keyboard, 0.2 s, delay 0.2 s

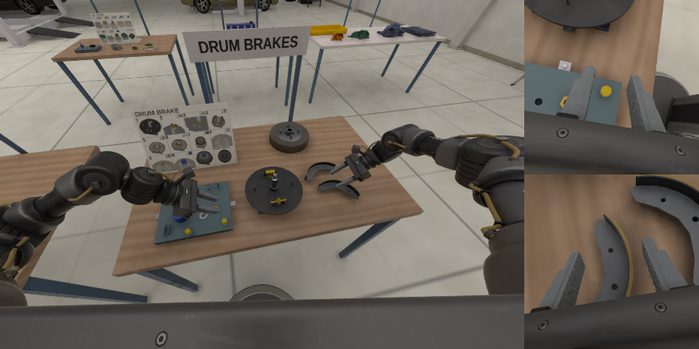R 318 598 460, -69 72 -8, -12 0 99, 62. L -158 509 283, 68 72 14, 20 0 -98, 35. Base. Head -1 51. Camera 644, 0 78 63, 100 0 0

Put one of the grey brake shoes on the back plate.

R> a5 f11
